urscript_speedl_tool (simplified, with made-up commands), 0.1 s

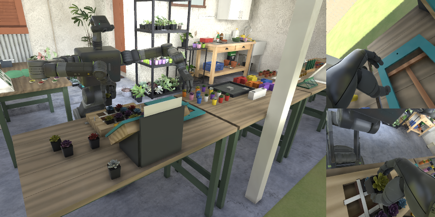R -326 471 1185, 0 100 0, 13 0 99, 51, tips 15 13 125, 24 80 126, 6 79 125, -10 43 56, -22 42 51. L 159 465 1340, 0 100 0, -61 0 79, 57, tips 15 -11 124, 23 -83 125, 6 -82 125, -10 -40 66, -21 -39 60. Base. Camera 627, 1 41 91, 100 -3 0

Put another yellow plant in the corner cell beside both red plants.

right: speedl(in_tool([-0.145, 0.183, 0.005, 0.00, 0.00, 0.00]), a=5)
right: rq_move(160)
right: set_thumb([0.000, 0.000, 0.000])
right: set_index([0.000, 0.000, 0.000])
right: set_middle([0.000, 0.000, 0.000])
right: set_ring([0.000, 0.000, 0.000])
right: set_little([0.000, 0.000, 0.000])
left: speedl(in_tool([0.000, 0.000, 0.000, 0.00, 0.00, 0.00]), a=5)
left: rq_move(104)
left: set_thumb([0.000, 0.000, 0.000])
left: set_index([0.000, 0.000, 0.000])
left: set_middle([0.000, 0.000, 0.000])
left: set_ring([0.000, 0.000, 0.000])
left: set_little([0.000, 0.000, 0.000])
set_base([0.000, 0.000, 0.00])
